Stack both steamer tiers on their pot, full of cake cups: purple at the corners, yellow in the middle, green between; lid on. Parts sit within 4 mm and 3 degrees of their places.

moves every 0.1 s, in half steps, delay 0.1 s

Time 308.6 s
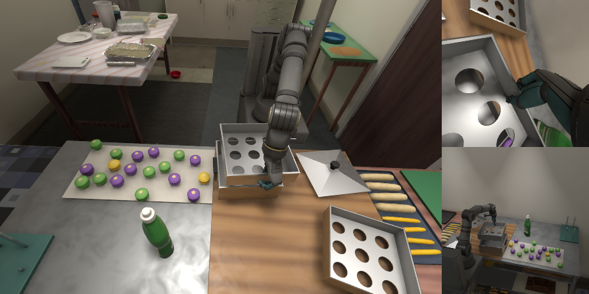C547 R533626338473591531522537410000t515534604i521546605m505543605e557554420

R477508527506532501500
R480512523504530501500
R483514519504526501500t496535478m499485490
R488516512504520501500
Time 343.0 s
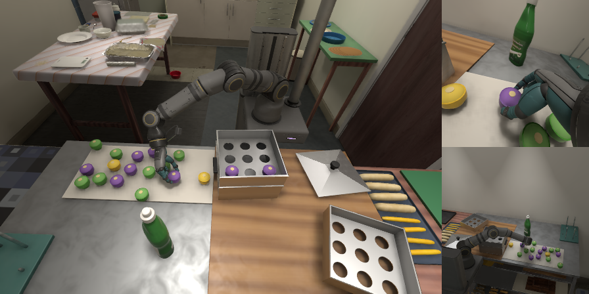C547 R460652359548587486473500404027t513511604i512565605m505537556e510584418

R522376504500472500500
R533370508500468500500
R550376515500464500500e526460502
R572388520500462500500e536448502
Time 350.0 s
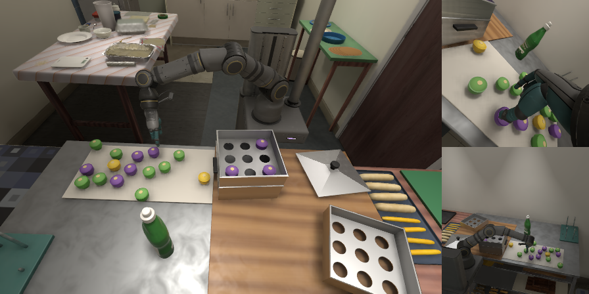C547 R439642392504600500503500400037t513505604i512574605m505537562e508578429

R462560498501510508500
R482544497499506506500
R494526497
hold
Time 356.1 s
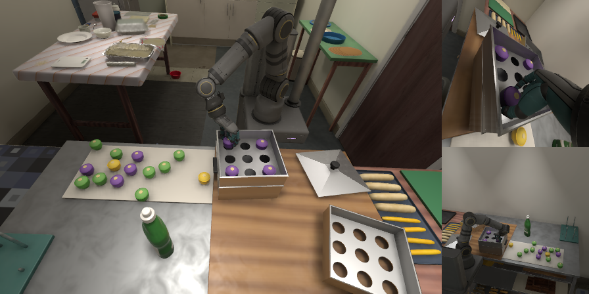C547 R511635386500600500577500437027t513513604i513566605m505538554e545549437

R500516498
hold
hold
hold
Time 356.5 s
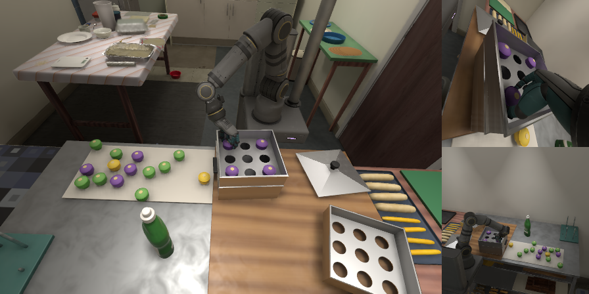C547 R511638386500600500577500437026t513513604i513566605m505538554e544550436

hold
Rt501504500i500496500
Rt501500500i500499500
Rt500499500i500501500
Rt500498500i500502500
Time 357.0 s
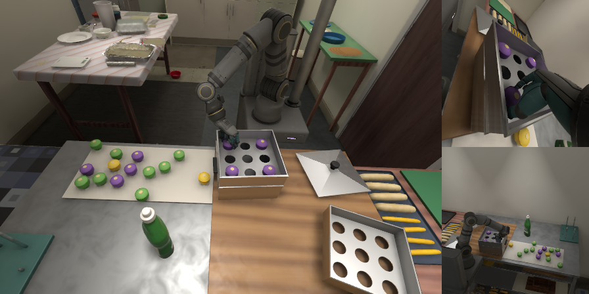C547 R511638386500600500577500437028t513512604i513567605m505538554e544550436

Rt500498500i500502500
Rt500497500i500503500
Rt500494500i500505500m500499503
Rm500500505
Rm500499506
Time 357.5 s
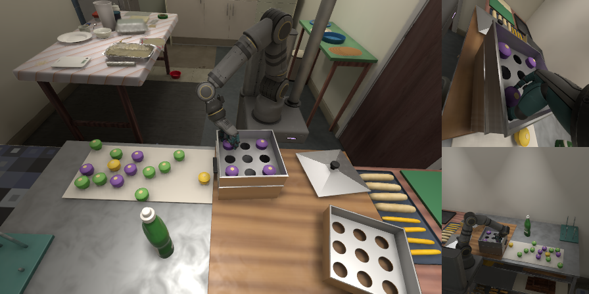C547 R511638386500600500577500437035t513507604i513572605m505537556e544550436

hold
R500490500m500500503
R500474498
R500448498
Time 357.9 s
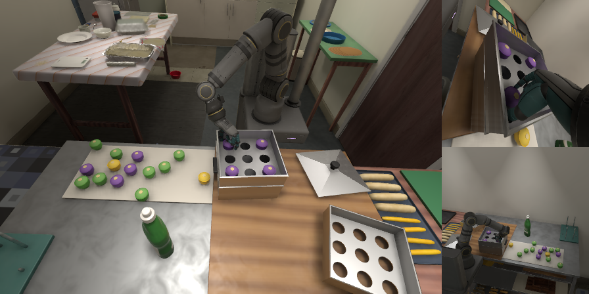C547 R511637386500600500577500437038t513505604i513573605m505537561e545549437

R501422496
R501398496
R498380498502502498500
R496370499
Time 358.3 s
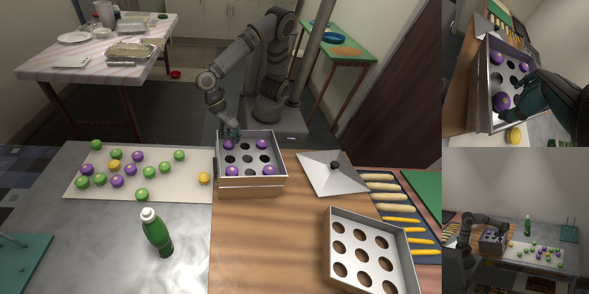C547 R511624386500600500577500437038t513505604i513573605m505537562e549548441

R492364501503504496500
R486364500505504497500
R480364501505506497500
R470366499505506497500
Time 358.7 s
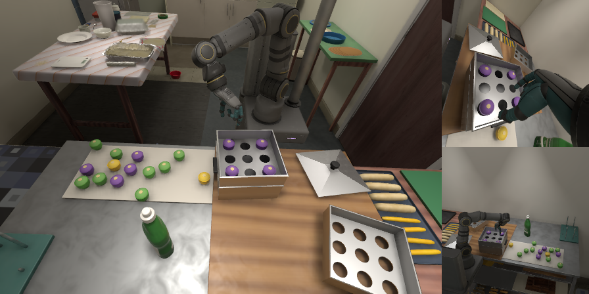C547 R509601386501600502576500435038t513505604i513573605m505537562e551547443

R460368497503506496500
R454384494503506496500
R455412492503504496500
R455436490503504496500
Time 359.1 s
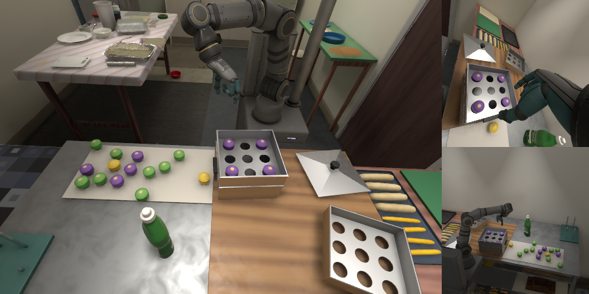C547 R503580386503600503574500432038t513505604i513573605m505537562e545549438

R458452487
R458462483502502498500e433530476
R460478475502502498500e430534484
R459494469e427538488
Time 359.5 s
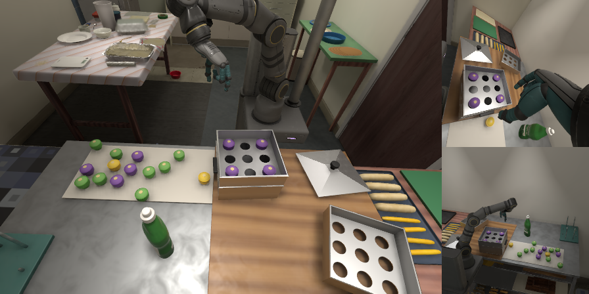C547 R497572384504600505573501431038t513505604i513573605m505537562e535554433

R460506463500504498500e428544484
R462514459502504498500e424554483
R466536452501506496500e437548487
R471566442501506496500e459534491
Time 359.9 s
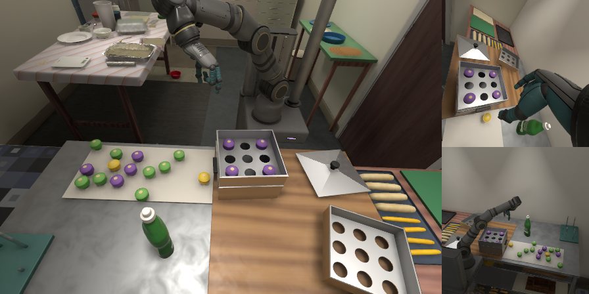C547 R490573378505600507572501430038t513505604i513573605m505537562e523562431

R482598440501506496500e482514497
R494618442503506496500
R500628451503506496500
R500632462503506496500
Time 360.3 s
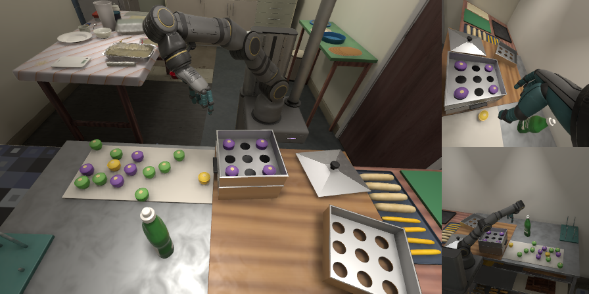C547 R487589368508599508569500428038t513505604i513573605m505537562e521564430

R501634470503506496500
R502634474502506498500
R504636478502506498500
R503636482502506498500
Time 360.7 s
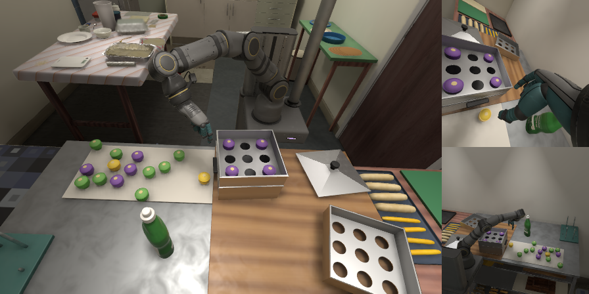C547 R488611363510599509566500425038t513505604i513573605m505537562e519565430

R502636488503506496500
R502636490503506496500
R501628494
R501616496502504498500
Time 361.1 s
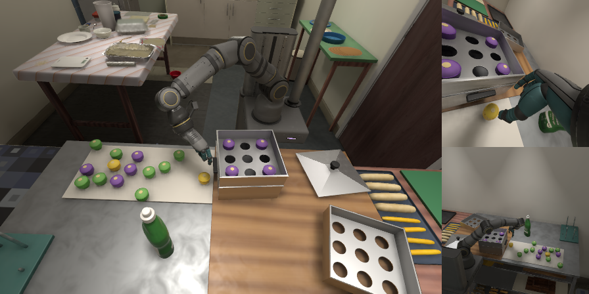C547 R488634361513599510564500423038t513505604i513573605m505537562e515570428

R500592498
R500566498
R502542498
hold
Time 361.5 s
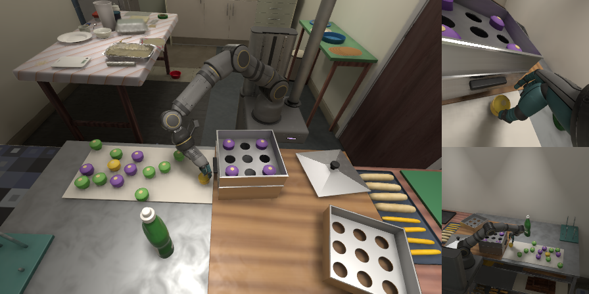C547 R488649361514598511563500422038t513505604i513573605m505537562e512574426

R500510500
R500502500
hold
hold
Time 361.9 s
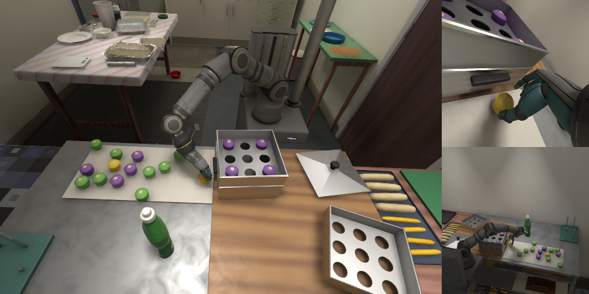C547 R488651361513598511563500422038t513505604i513573605m505537562e512575426

R500512500
R500526502
R500536502
R500538502
R500530502
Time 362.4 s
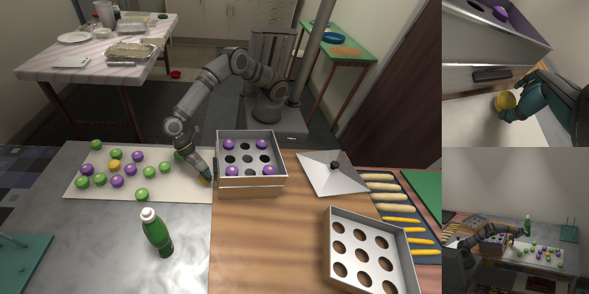C547 R488655361513598511563500422038t513505604i513573605m505537562e511576426

R500520500
hold
hold
hold
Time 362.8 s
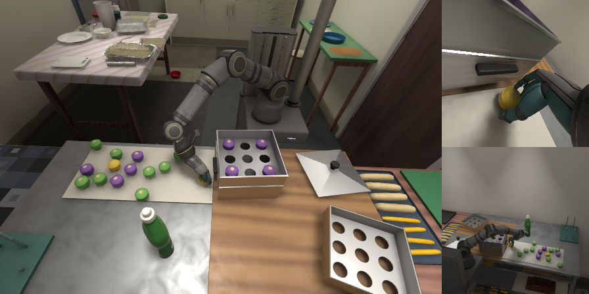C547 R488659361513598511563500422038t513505604i513573605m505537562e510578426

hold
Rt499506500i500495500
hold
Rt500506500i500495500
Rt500505500i500495500
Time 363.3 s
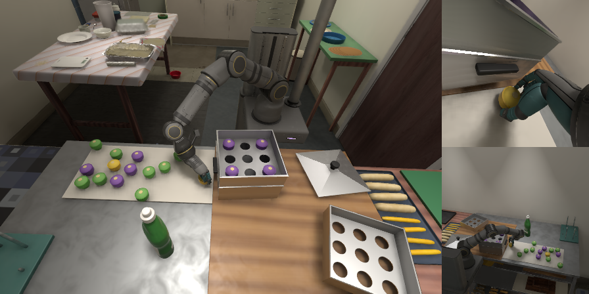C547 R488659361513599511563500422030t513510604i513569605m505537562e510578426

Rt500504500i500495500
Rt500499500i500499500
Rt500503500i500496500
Rt501507499i501494499m500500497
R500492500
R500480500t501508499i501493499
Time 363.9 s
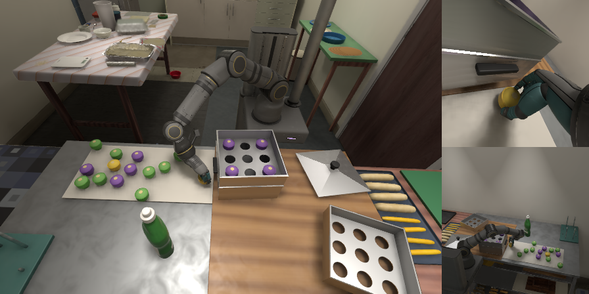C547 R488659361513599511563500422027t513512604i513566605m505537560e510577426

R500458500t500507500m500500497
R500434500
R500408500500498500500m500500497
R502386502500496500500
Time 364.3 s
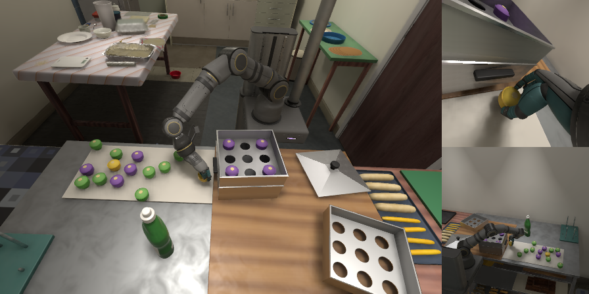C547 R488651361513599511563500422027t513512604i513566605m505537557e513574427

R502372502500494500500m500500498
R503364505500494500500
R503360509500494500500
R504360511500492498500
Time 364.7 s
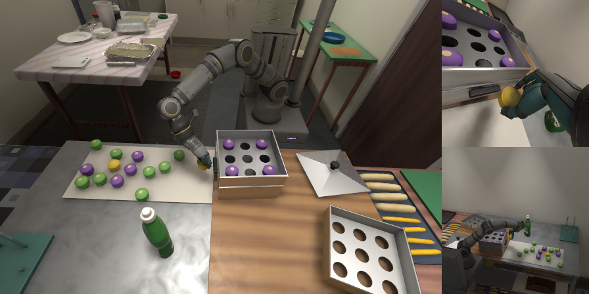C547 R488630362513599511565500424027t513512605i513566605m505537555e517567429

R504360515502492498500
R505360519502492498500
R506362525502492500500
R509364530500492500500
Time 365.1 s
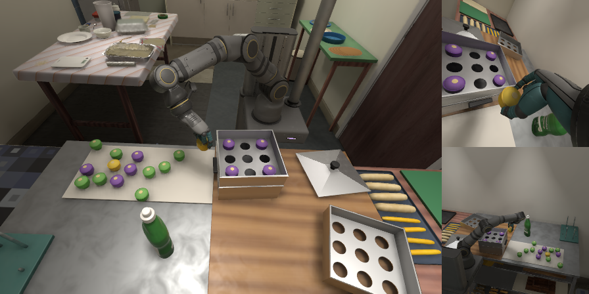C547 R489607364513598512568500427027t513512605i513566605m505537555e520565429

R513368541500492500500
R518374552500492498500
R525396569500490498500
R538430586500490500500
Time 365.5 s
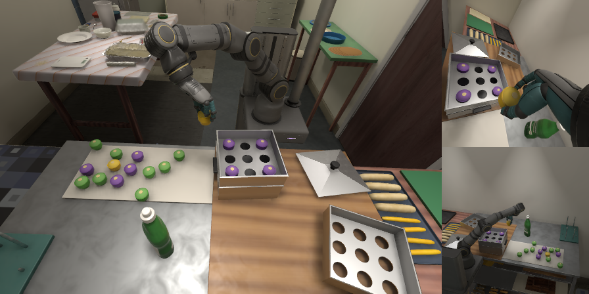C547 R491585372512599512572500430027t513512605i513566605m505537555e521563430

R558478591500490500500
R577522584502492500500
R593554552502492498500
R603568513502492498500
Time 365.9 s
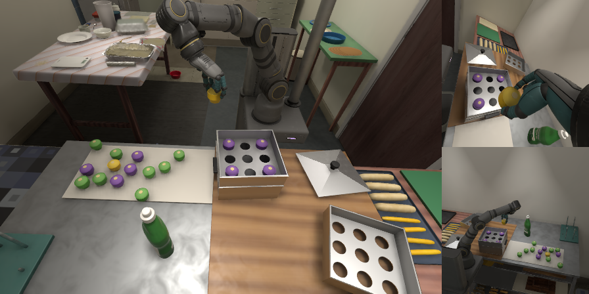C547 R500582386511599513575500434027t513512605i513566605m505537555e536551441

R604574473500492498500t502507499m500500499
R598578446500492500500
R585584431500492500500
R571594429
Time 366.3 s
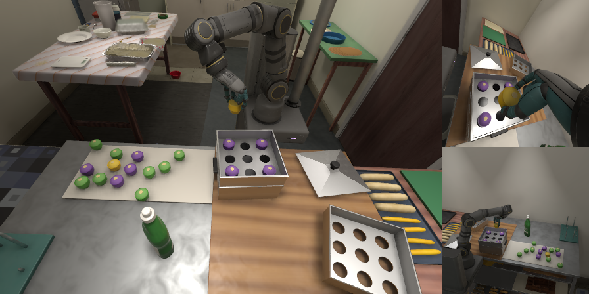C547 R517594382511599513578500438027t514512604i513566605m505537554e547548443

R555606436500494500500
R543618449500494500500
R531622463500494500500
R518616475
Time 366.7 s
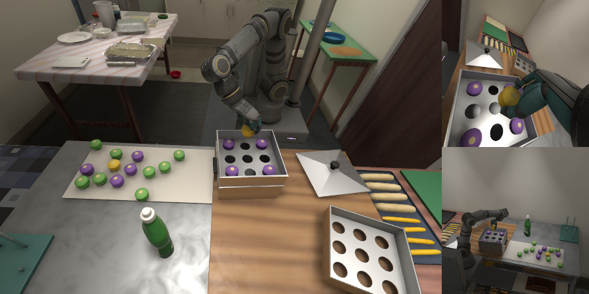C547 R526612372510598514581500441027t514512604i513566605m505537554e543550439

R511596486500496500500
R503572492t499507499e467512490
R501548496
R498526498
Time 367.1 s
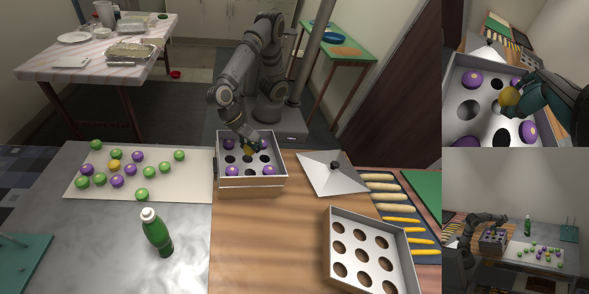C547 R528628370510598515582500442027t513512604i513566605m505537554e537552436

R500512498
hold
R500500500
hold
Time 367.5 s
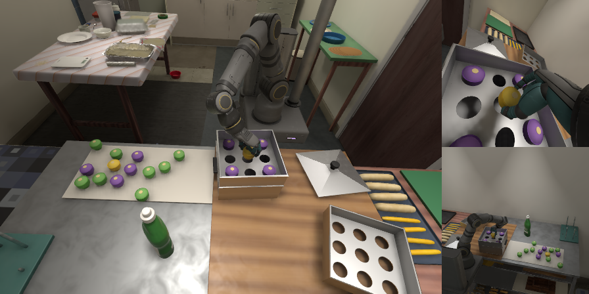C547 R528630370510598515582500443027t513512604i513566605m505537554e537552436

hold
R500510502
R499522504
R499532504
R500532502
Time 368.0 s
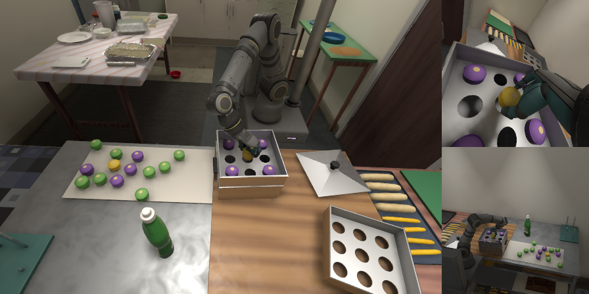C547 R528633370510598515582500443027t513512604i513566605m505537554e536553436

R500530500
R498524498
R500516500
hold
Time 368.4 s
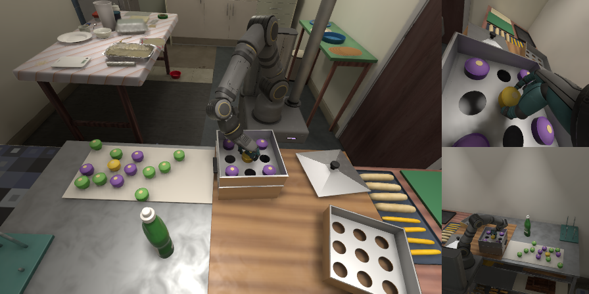C547 R528637370510598515582500443027t513512604i513566605m505537554e534554435

R500502500
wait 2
Rt501504500i500496500
Rt500499500i500499500
Ri500501500
Rt500498500i500502500
Rt500498500i500502500
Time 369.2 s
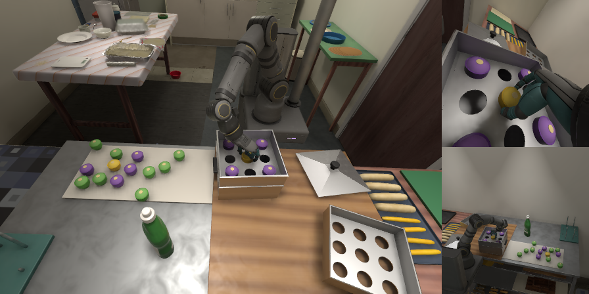C547 R528637370510598515582500443030t513510604i513568605m505537554e534554435

Rt500497500i500503500
Rt500495500i500505500m500500503
Rm500500505
Ri500503500m500499506
Rm500500505
R500490498
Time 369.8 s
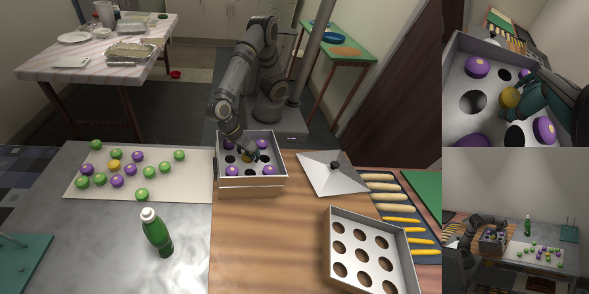C547 R528637370510598515582500443037t512505604i513573605m505536559e534554435

R500472498m500500502
R498446500
R492418501498500502500m500500501
R468414509
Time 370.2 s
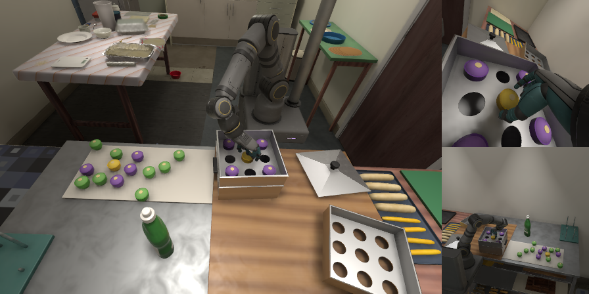C547 R528632370510598515582500443037t513505604i513573605m505536562e537552437

R430430520496502501500
R393460531495502503500
R370488537495504503500
R364506538495504505500
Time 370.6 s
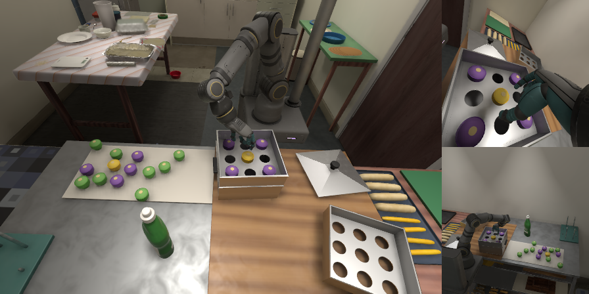C547 R516621374509599512581500442037t513505604i513573605m505537562e535552438

R361514539493504505500
R361518539493504507500
R361520539493504507500
R364526538493504507500
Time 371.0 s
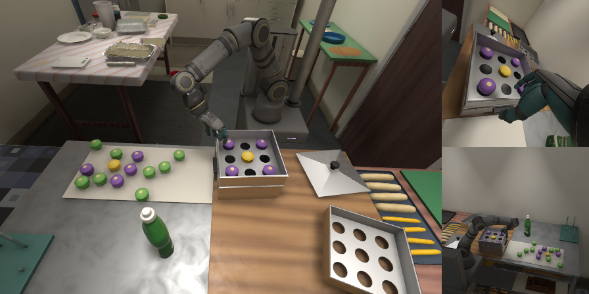C547 R493623380506600508580500440037t513505604i513573605m505537562e523559438

R368536538493504507500
R378556536493504507500
R391578532493504507500
R412594526495504507500
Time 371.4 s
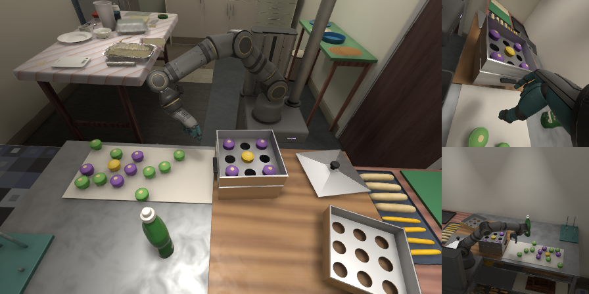C547 R471630386503600503579499438037t513505604i513573605m505537562e511570438

R440602516495502505500
R464592510497502506500
R483574503
R494548501
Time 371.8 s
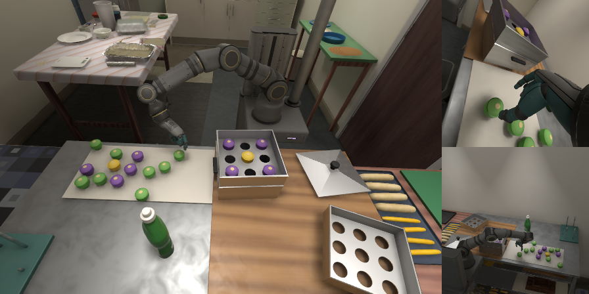C547 R461646389501600501578500437037t513505604i513573605m505537562e505579437

R500528500
hold
hold
hold
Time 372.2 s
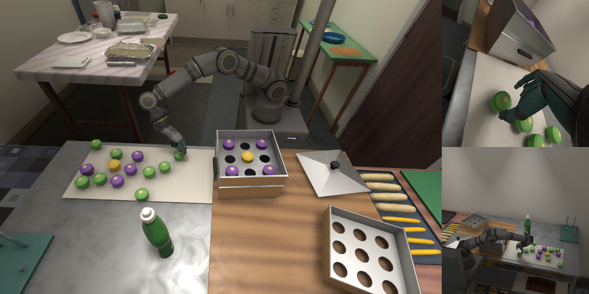C547 R461651389500600500578500437037t513505604i513573605m505537562e504580437

hold
R500512500
R500526500
R500538500
R500538500
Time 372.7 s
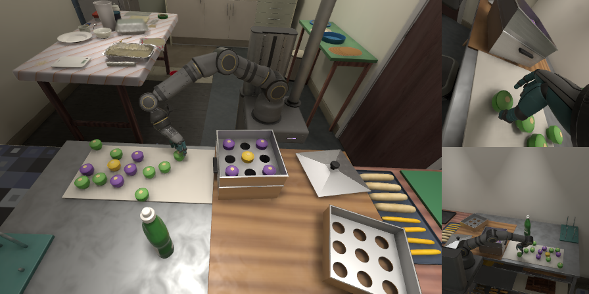C547 R460654389500600500578500437037t513505604i513573605m505537562e503582437

R500528500
R500518500
hold
hold
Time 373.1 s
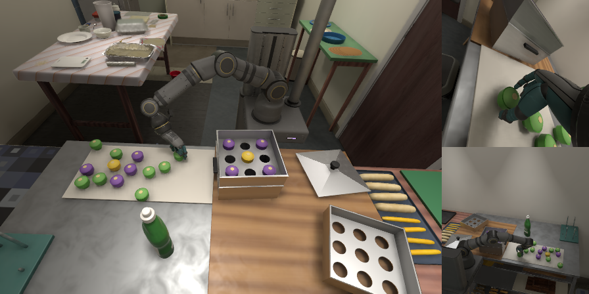C547 R460658389500600500578500437037t513505604i513573605m505537562e503583437

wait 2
Rt500506500i500495500
hold
Ri500495500
Rt500504500i500495500
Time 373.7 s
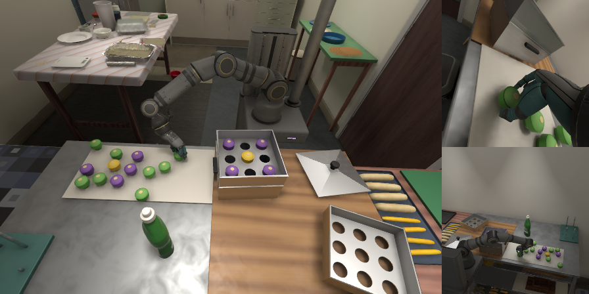C547 R460658389500600500578500437030t513510604i513569605m505537562e503583437

Rt500504500i500495500
Ri500495500
Rt500502500i500497500
Rt501506499i501494499m500500498
R500494498m500500497
R500482498t500508499i500493499
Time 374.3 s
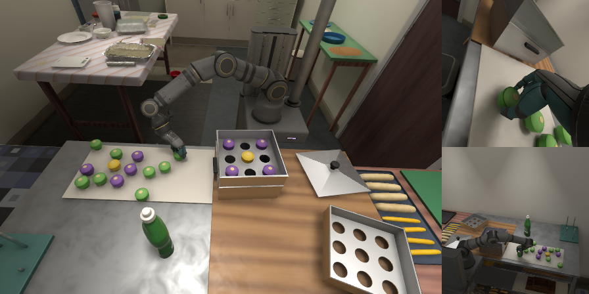C547 R460658389500600500578500437027t513512604i513565605m505537561e503583437

R502458498m500500497
R507432497
R518408491m500500497
R536390482
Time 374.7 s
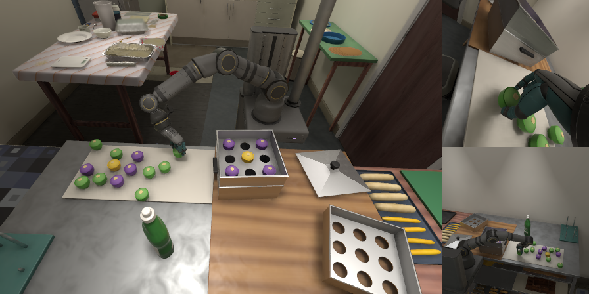C547 R461649389500600500578500437026t512512604i512565605m505537558e505579437

R556384471
R576390460m500500498
R592402451
R603416444
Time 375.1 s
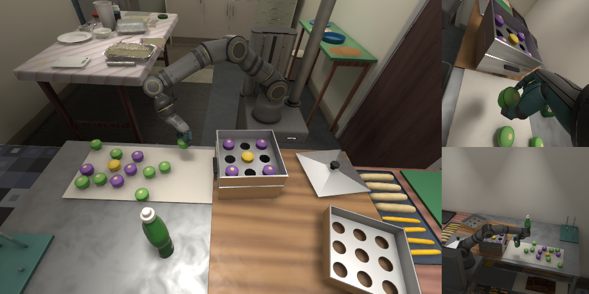C547 R472631383499600500578501437026t512512604i512565605m505537555e514567438

R612430440
R618444439
R623454436
R625462434
